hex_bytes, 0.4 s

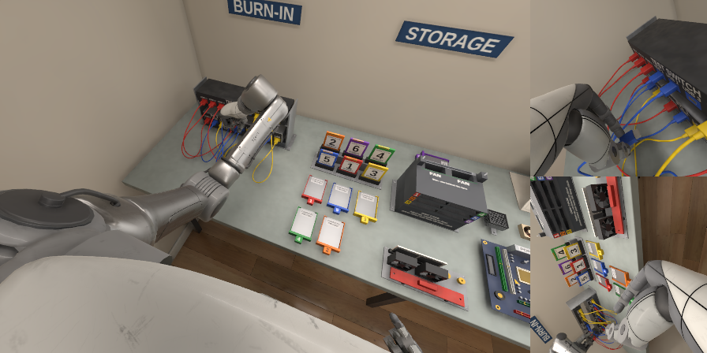R 274 547 8, -43 -32 85, 22 87 44, 9, tips 16 33 135, 16 68 135, 7 47 80, -11 44 71. L -112 582 628, -1 100 4, 93 2 -36, 2, tips 17 -38 134, 17 -64 135, 7 -48 68, -11 -46 60. Base. Head 22 55. Camera 746, 0 82 57, 100 0 0

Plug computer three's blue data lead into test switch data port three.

7FE7FD7FE800800800EAC8008008008008008008008008008008008008BC80582E7FB7BA7F0FFC800800800800800800800800800800800800800800800800800
